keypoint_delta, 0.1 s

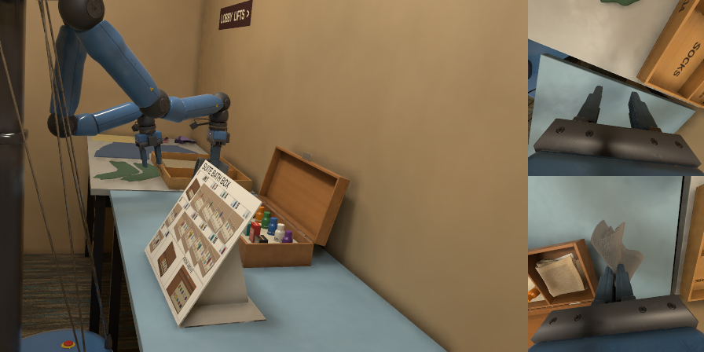R -146 355 1865, 0 100 0, -33 0 94, 8. L -402 408 1992, 17 98 11, 81 -21 55, 48. Base. Camera 1344, 2 20 98, 99 -11 0

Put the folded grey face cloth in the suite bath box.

R527495494498501504501501496 L500500500 B500500500
